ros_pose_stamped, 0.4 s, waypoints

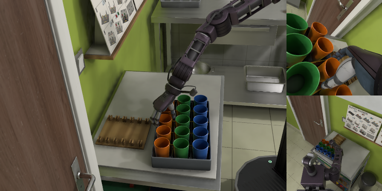R 671 -88 95, 0 0 -100, 99 13 0, 68, tips 13 -3 105, 20 78 106, 6 78 106, -9 36 48, -18 34 43. Base. Camera 1116 811 934, -31 -76 -58, -90 42 -7
pose: {position: {x: 0.6713, y: -0.0881, z: 0.0951}, orientation: {x: 0.660, y: 0.751, z: 0.001, w: 0.001}}
gripper: {position: 0.0682}
thumb: {thumb_x: 0.0128, thumb_y: -0.0027, thumb_z: 0.1049}
index: {index_x: 0.0204, index_y: 0.0781, index_z: 0.1058}
middle: {middle_x: 0.0056, middle_y: 0.0780, middle_z: 0.1058}
ring: {ring_x: -0.0089, ring_y: 0.0357, ring_z: 0.0484}
little: {little_x: -0.0184, little_y: 0.0342, little_z: 0.0432}
base: {forward: 0.0000, left: 0.0000, turn_left: 0.000}

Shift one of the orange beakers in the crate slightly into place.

pose: {position: {x: 0.6698, y: -0.0871, z: 0.1079}, orientation: {x: 0.660, y: 0.751, z: 0.001, w: 0.001}}
gripper: {position: 0.0739}
thumb: {thumb_x: 0.0128, thumb_y: -0.0037, thumb_z: 0.1047}
index: {index_x: 0.0203, index_y: 0.0829, index_z: 0.1054}
middle: {middle_x: 0.0056, middle_y: 0.0831, middle_z: 0.1054}
ring: {ring_x: -0.0089, ring_y: 0.0338, ring_z: 0.0536}
little: {little_x: -0.0183, little_y: 0.0332, little_z: 0.0473}
base: {forward: 0.0001, left: -0.0001, turn_left: 0.000}
